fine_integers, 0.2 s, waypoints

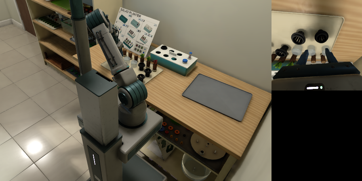R 439 471 101, 34 5 -94, -16 99 0, 59. Base. Camera -504 -473 906, 59 47 -66, 65 -76 4
43920,47086,10092,-2302,27772,368,5857,0,0,0

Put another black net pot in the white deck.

41236,48708,9274,-2351,27848,419,5857,-10,3,-2
